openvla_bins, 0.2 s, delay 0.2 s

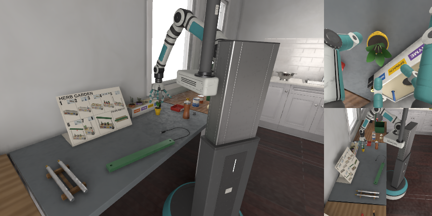R -33 -71 1370, -4 94 35, -65 -29 70, 90, tips 0 -53 146, 111 -36 131, 31 43 147, -31 43 147, -111 -36 131. Base. Camera 547, 4 -94 -35

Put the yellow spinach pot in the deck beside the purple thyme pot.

128 140 132 128 128 128 130 128 131 128 128 128 128 126 125 128 130 125 128 129 129 128 128 128 128
